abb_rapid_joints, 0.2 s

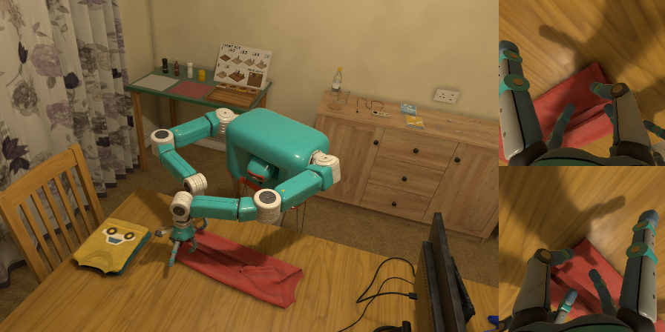R joints 86 33 -76 97 86 -86 -28, 439 -59 47, 0 -1 -100, -33 95 -1, 36, tips 0 -25 123, 92 0 112, 0 24 123, -92 0 112. L joints 90 12 -70 51 -97 88 -13, 556 2 54, 1 1 -100, 36 -93 0, 36, tips 0 25 123, 96 0 108, 0 -25 123, -93 0 111. Torso joints 325. Base. Camera 1129 714 1056, -66 -50 -56, -64 76 7
T_ROB_R: MoveAbsJ [86.0,33.0,-76.1,97.1,85.7,-85.9,-27.8], vmax, fine, tool0;
T_ROB_R: g_MoveTo 35.8;
T_ROB_R: Set_thumb [0.0,-24.8,123.1];
T_ROB_R: Set_index [92.2,0.0,112.1];
T_ROB_R: Set_middle [0.0,24.4,123.2];
T_ROB_R: Set_ring [-92.4,0.0,111.8];
T_ROB_L: MoveAbsJ [90.3,12.3,-70.5,50.8,-96.9,88.5,-13.2], vmax, fine, tool0;
T_ROB_L: g_MoveTo 36.0;
T_ROB_L: Set_thumb [0.0,24.8,123.5];
T_ROB_L: Set_index [96.2,0.0,108.4];
T_ROB_L: Set_middle [0.0,-24.6,123.0];
T_ROB_L: Set_ring [-92.9,0.0,111.5];
Set_torso [325.0];
Set_base [0.0,0.0,0.0];

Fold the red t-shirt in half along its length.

T_ROB_R: MoveAbsJ [85.8,32.9,-75.9,97.2,85.6,-86.0,-23.6], vmax, fine, tool0;
T_ROB_R: g_MoveTo 35.6;
T_ROB_R: Set_thumb [0.0,-24.4,123.4];
T_ROB_R: Set_index [95.9,0.0,108.5];
T_ROB_R: Set_middle [0.0,25.0,123.5];
T_ROB_R: Set_ring [-96.1,0.0,108.1];
T_ROB_L: MoveAbsJ [90.4,12.1,-70.7,50.4,-96.7,88.3,-17.3], vmax, fine, tool0;
T_ROB_L: Set_thumb [0.0,24.9,123.5];
T_ROB_L: Set_index [96.3,0.0,108.3];
T_ROB_L: Set_middle [0.0,-24.3,123.5];
T_ROB_L: Set_ring [-96.9,0.0,108.5];
